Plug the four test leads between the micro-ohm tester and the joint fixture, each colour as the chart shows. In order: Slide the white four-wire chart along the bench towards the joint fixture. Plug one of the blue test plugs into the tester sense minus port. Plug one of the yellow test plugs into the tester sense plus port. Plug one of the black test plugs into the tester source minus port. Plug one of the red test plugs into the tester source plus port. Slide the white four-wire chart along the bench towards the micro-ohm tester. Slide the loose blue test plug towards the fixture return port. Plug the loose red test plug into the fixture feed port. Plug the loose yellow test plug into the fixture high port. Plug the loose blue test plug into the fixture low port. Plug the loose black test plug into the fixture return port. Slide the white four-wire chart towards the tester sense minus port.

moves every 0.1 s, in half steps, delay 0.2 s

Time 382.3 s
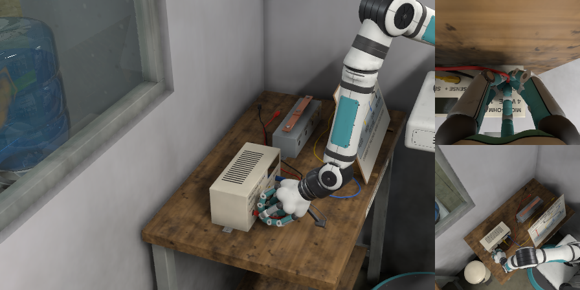C531 R520759582433568531426441469008t500488647i513497647m508508646r493510644l491496647e589620579

R484502508i470507478m482478480r513482485l527511478
R480502510t500522485i469508477m481478479r514481484l528511477
R478502511t500523485i469508476m481477478r514481483l529512476
R478500511t500524484i468509475m480476477r515480482l530512475
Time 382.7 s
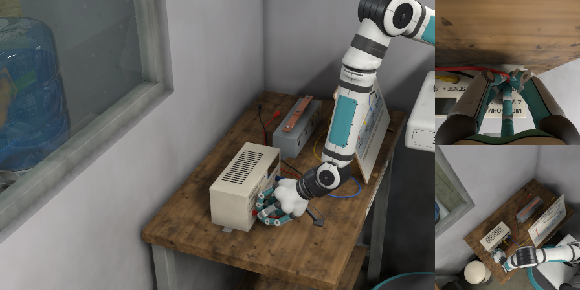C531 R519759583433568531425441469007t500488647i513498647m508507646r493509643l492495647e588620580

R477500511t500525483i467509473m480476475r515480481l531512473
R477500511t500525482i466509472m479475474r516479480l531513472
R475500514t500526481i465510471m479475473r516478479l532513471
Rt500527481i464510470m478474473r516478479l532514471
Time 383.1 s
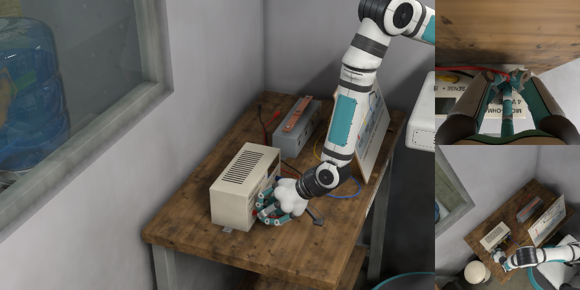C531 R519759583434568531425441469006t500488647i513497647m508507646r494508643l492495647e588620580

R477502513
R475504512
R475506512
hold
hold
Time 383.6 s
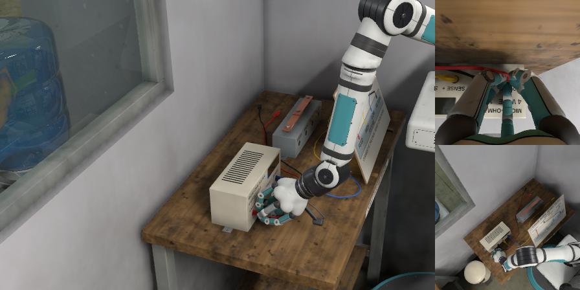C531 R519759583434568530425441469006t500488647i513497647m509506646r494508643l493494646e588620581

R484500508
R493498505
R499498503
R504498500
R504500500t500517487i474506480m484483482r510486487l521510481
